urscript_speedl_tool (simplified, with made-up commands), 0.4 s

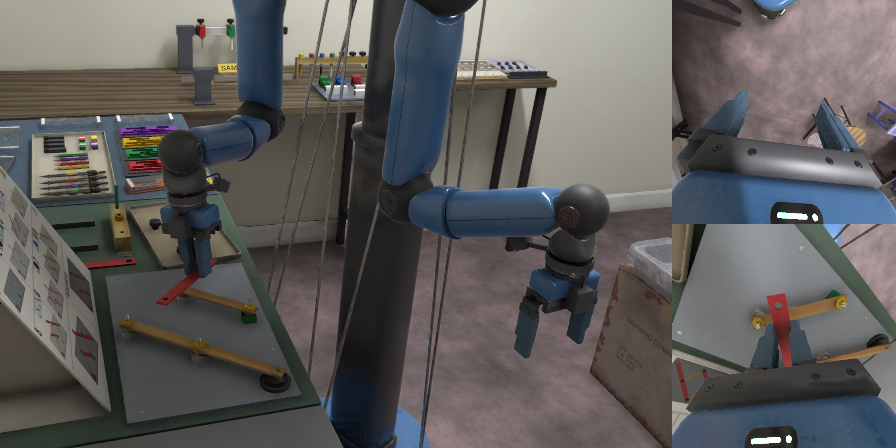R -199 715 1200, 13 99 -5, 91 -14 -38, 20. L 381 666 970, 0 100 0, 90 0 44, 94. Base. Camera 1604, 3 45 89, 100 -7 0

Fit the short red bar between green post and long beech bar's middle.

right: speedl(in_tool([-0.060, 0.169, 0.052, -0.07, -0.05, 0.26]), a=5)
right: rq_move(227)
left: speedl(in_tool([0.000, 0.000, 0.000, 0.00, 0.00, 0.00]), a=5)
left: rq_move(0)
set_base([0.000, 0.000, 0.000])
